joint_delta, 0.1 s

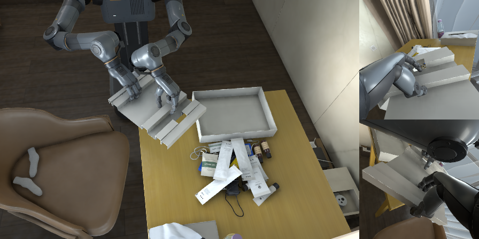R joints 67 40 -43 95 63 -73 20, 663 -19 894, 6 4 -100, 77 64 7, 49, tips 16 12 123, 26 77 125, 6 77 124, -15 78 121. L joints 73 21 -40 62 17 -93 93, 785 118 915, 31 -12 -94, -61 -79 -10, 28, tips 16 -16 123, 26 -76 124, 6 -44 73, -13 -40 65. Torso joints 449. Camera 1429 34 1820, -54 12 -84, 15 99 4

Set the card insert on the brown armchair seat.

R498501501503499501501485t501513498i499492499m500496499r500498500 L523502510495507484486501t501501500i500499500m500500501r500500501
